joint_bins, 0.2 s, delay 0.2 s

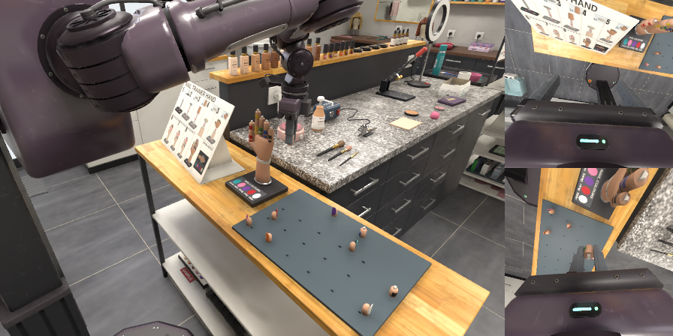R joints 109 27 -118 85 -73 18 36, 544 -154 1083, 0 0 -100, 93 37 0, 17. L joints 154 40 -136 109 -79 43 143, 442 245 1278, 0 0 -100, 0 -100 0, 110. Torso joints 859. Base. Camera -81 -623 1437, 61 61 -51, 71 -71 1

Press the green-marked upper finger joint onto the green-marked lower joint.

138 97 121 105 131 151 167 0 128 128 128 128 128 128 128 255 128 128 128 128
